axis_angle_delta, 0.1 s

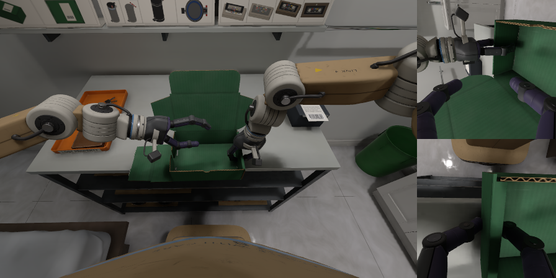R 373 -106 807, 0 13 -99, -2 99 13, 3, tips 0 -11 143, 0 8 143. L 374 25 942, 17 -88 -43, -7 43 -90, 63, tips 0 39 146, 0 -41 147. Base. Head 0 54. Camera 99 1 1311, 58 0 -81, 0 -100 0

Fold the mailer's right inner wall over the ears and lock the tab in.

right position: 0.0 0.0 0.0; rotation: 0.99 0.10 -0.07 0.1; gripper: 0.0; thumb: 0.0 2.6 -1.6; index: 0.0 -3.5 -2.3
left position: 0.1 -0.5 0.2; rotation: -0.27 0.61 0.74 1.6; gripper: 4.8; thumb: 0.0 -0.8 -0.1; index: 0.0 1.4 -0.2
base: 0.0 0.0 0.0
